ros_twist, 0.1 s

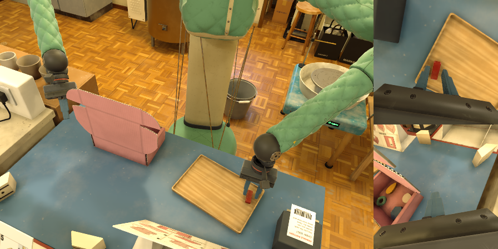R 662 -531 141, 65 29 -70, 41 -91 0, 0. L 832 177 41, 17 -4 -98, -23 -97 0, 30. Camera 1379 -34 888, -71 -4 -71, -11 99 5

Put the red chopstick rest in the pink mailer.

right_twist: {linear: {x: 0.001, y: 0.001, z: 0.000}, angular: {x: 0.00, y: 0.00, z: 0.00}}
right_gripper: {position: 0.000}
left_twist: {linear: {x: -0.004, y: 0.004, z: -0.046}, angular: {x: 0.00, y: 0.00, z: 0.00}}
left_gripper: {position: 0.030}
